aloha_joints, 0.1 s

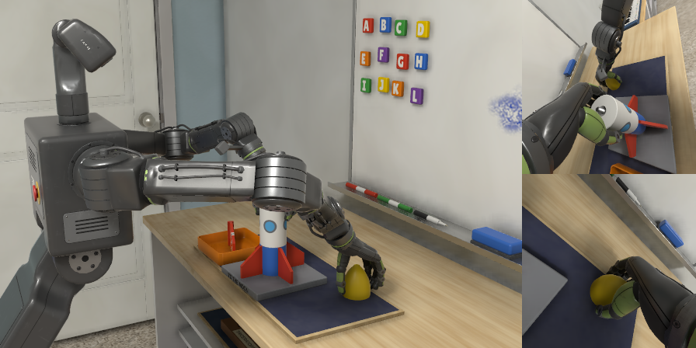R joints 96 43 -122 89 -121 37 -118, 588 -232 31, -1 0 -100, 99 11 -1, 62, tips 15 7 125, 21 84 125, 4 84 125, -12 84 122, -27 85 110. L joints 77 18 -70 102 65 -74 25, 459 -64 180, 1 1 -100, -58 82 0, 63, tips 15 -8 124, 21 -87 125, 4 -85 125, -13 -81 121, -28 -83 109. Torso joints 425. Base. Camera -184 -1321 643, 42 87 -25, 90 -44 -1
[1.349, 0.323, -1.219, 1.787, 1.135, -1.299, 0.435, 0.66, 0.015, -0.008, 0.124, 0.021, -0.087, 0.125, 0.004, -0.085, 0.125, -0.013, -0.081, 0.121, -0.028, -0.083, 0.109, 1.677, 0.748, -2.137, 1.559, -2.119, 0.648, -2.055, 0.65, 0.015, 0.007, 0.125, 0.021, 0.084, 0.125, 0.004, 0.084, 0.125, -0.012, 0.084, 0.122, -0.027, 0.085, 0.110, 0.425, 0.000, 0.000, 0.000]

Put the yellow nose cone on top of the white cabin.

[1.350, 0.323, -1.218, 1.788, 1.137, -1.301, 0.435, 0.80, 0.015, -0.001, 0.124, 0.021, -0.094, 0.125, 0.004, -0.092, 0.125, -0.013, -0.092, 0.121, -0.027, -0.091, 0.108, 1.678, 0.750, -2.136, 1.563, -2.121, 0.650, -2.053, 0.61, 0.015, 0.006, 0.125, 0.021, 0.079, 0.125, 0.004, 0.083, 0.125, -0.012, 0.079, 0.122, -0.027, 0.081, 0.110, 0.425, 0.000, 0.000, 0.000]
